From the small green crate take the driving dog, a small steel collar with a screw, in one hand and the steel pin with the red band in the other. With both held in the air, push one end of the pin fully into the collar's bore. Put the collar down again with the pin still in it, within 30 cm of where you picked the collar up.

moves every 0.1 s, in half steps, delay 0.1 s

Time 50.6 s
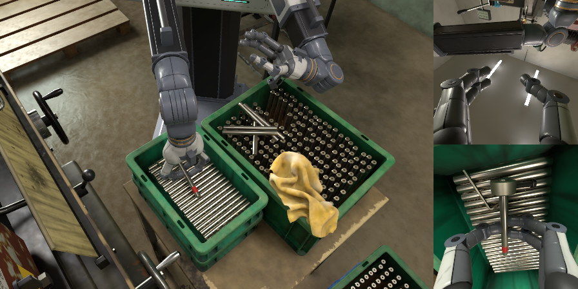C556 R485687353501600498585500553005t500487630i512509629m488509630e480623379 L523629401414451484520495402050t500534646i512467647m488467647e566649432

R500504502
hold
R500498502
hold
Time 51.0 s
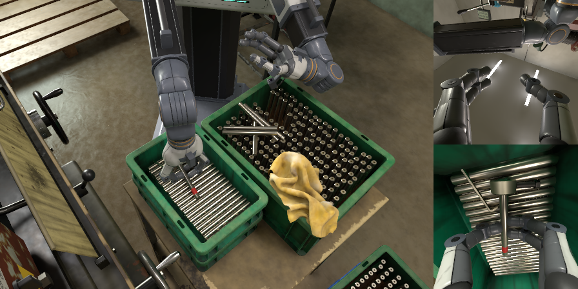C556 R484688353501600498585500553005t500487630i512509629m488509630e480625379 L523629401414451484520495402050t500534646i512467647m488467647e566649432

hold
hold
hold
hold
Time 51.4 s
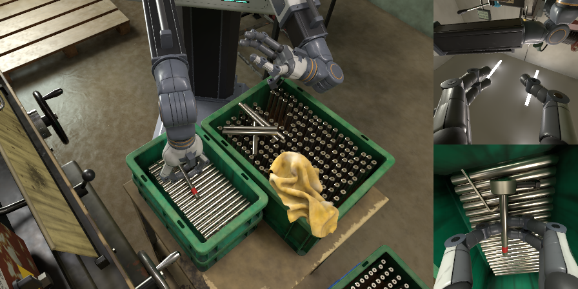C556 R484688353501600498585500553005t500487630i512509629m488509630e480625379 L523629401414451484520495402050t500534646i512467647m488467647e566649432

hold
hold
hold
hold
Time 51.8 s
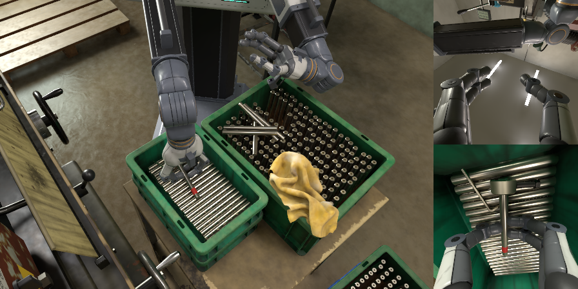C556 R484688353501600498585500553005t500487630i512509629m488509630e480625379 L523629401414451484520495402050t500534646i512467647m488467647e566649432

hold
hold
hold
Rt500516491m500481484
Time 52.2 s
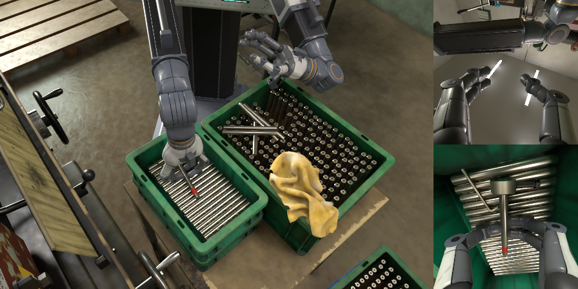C556 R484688353501600498585500553005t500487630i512509629m488509630e480625379 L523629401414451484520495402050t500534646i512467647m488467647e566649432

hold
hold
hold
hold
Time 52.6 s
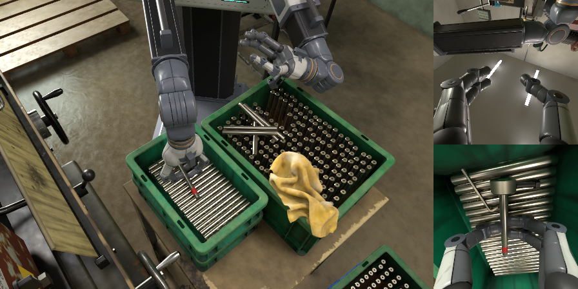C556 R484688353501600498585500553005t500487630i512509629m488508630e480625379 L523629401414451484520495402050t500534646i512467647m488467647e566649432

hold
hold
hold
hold
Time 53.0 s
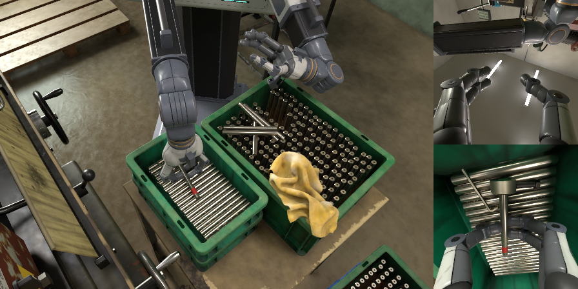C556 R484688353501600498585500553005t500487630i512509629m488508630e480625379 L523629401414451484520495402050t500534646i512467647m488467647e566649432

hold
hold
Rt500510495i500492495m500488491
Rt500502499i500498499m500498499
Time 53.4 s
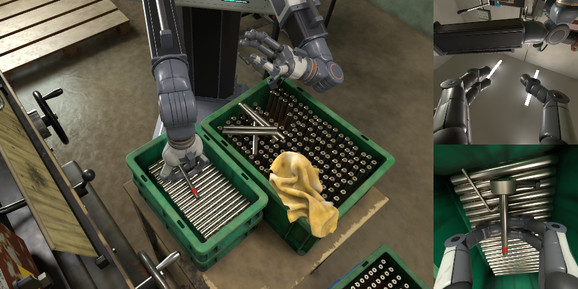C556 R484688353501600498585500553005t500487630i512509629m488508630e480625379 L523629401414451484520495402050t500534646i512467647m488467647e566649432

Rt500499500i500501500m500501500
R500500502t500498500i500503500m500503500
Rt500497500i500504500m500504500
Rt500494499i500506500m500508500
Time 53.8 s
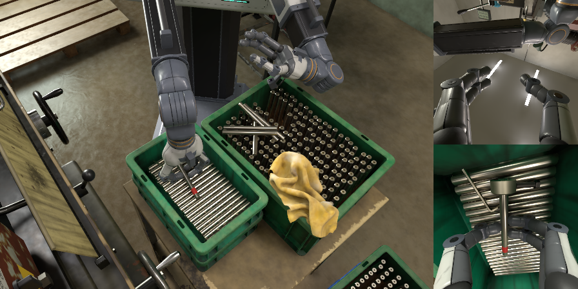C556 R484688353501600498585500553009t500485630i512511629m488510630e480625379 L523629401414451484520495402050t500534646i512467647m488467647e566649432

Rt500489500i500510501m500511500
R500496502t500493500
Rt500497500
hold
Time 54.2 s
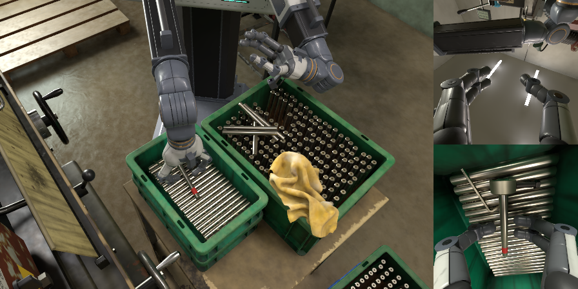C556 R485688353501600498585500553028t500476630i512521630m488521630e480625379 L523629401414451484520495402050t500534646i512467647m488467647e566649432

hold
hold
hold
hold
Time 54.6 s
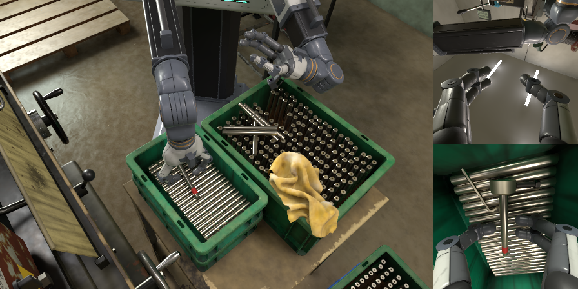C556 R485688353501600498585500553028t500476630i512522630m488522630e480625379 L523629401414451484520495402050t500534646i512467647m488467647e566649432

hold
hold
hold
hold
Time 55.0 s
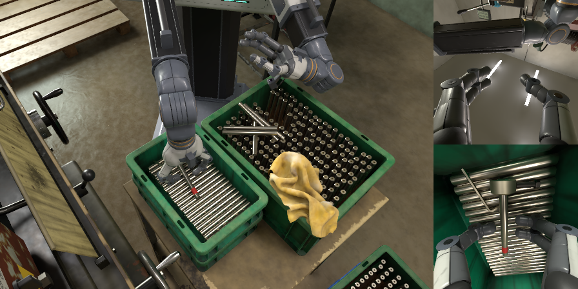C556 R485688353501600498585500553028t500476630i512522630m488522630e480625379 L523629401414451484520495402050t500534646i512467647m488467647e566649432

R500492502
R500478502
R500464502
R497456504
R496448507
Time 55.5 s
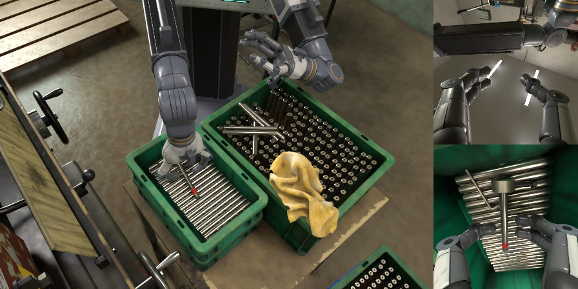C556 R485685353501600498585500553028t500476630i512522630m488522630e480622379 L523629401414451484520495402050t500534646i512467647m488467647e566649432

R494432511
R493420515
R493414517
R493420515
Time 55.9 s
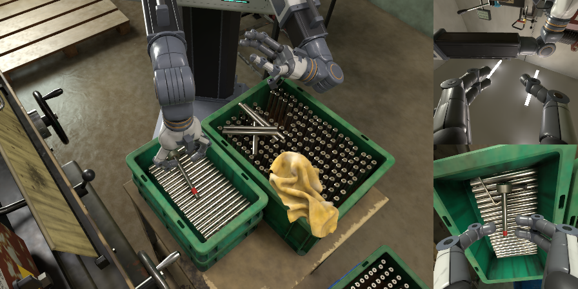C556 R484672355501600498585500553028t500476630i512522630m488522630e479611381 L523629401414451484520495402050t500534646i512467647m488467647e566649432

R494436511
R495456507
R497476505
hold
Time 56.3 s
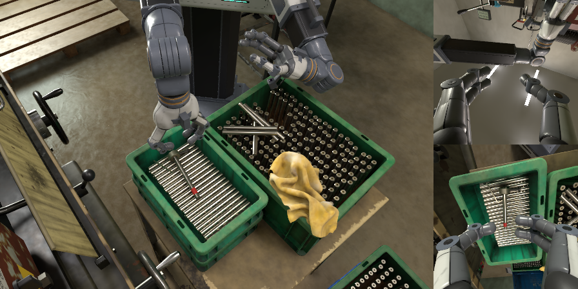C556 R482658357501600498585500553028t500476630i512522630m488522630e478599383 L523629401414451484520495402050t500534646i512467647m488467647e566649432

hold
hold
hold
hold
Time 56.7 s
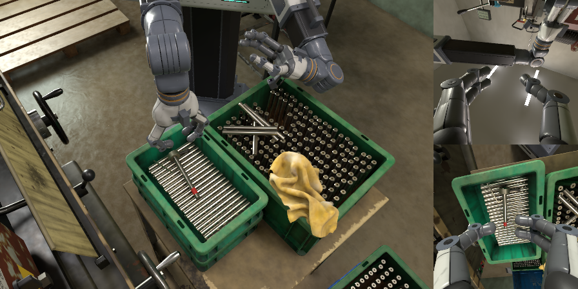C556 R482658357501600498585500553028t500476630i512522630m488522630e478599383 L523629401414451484520495402050t500534646i512467647m488467647e566649432

hold
hold
hold
hold
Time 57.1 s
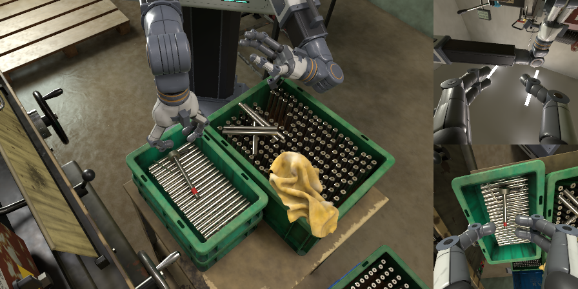C556 R482658357501600498585500553028t500476630i512522630m488522630e478599383 L523629401414451484520495402050t500534646i512467647m488467647e566649432

done
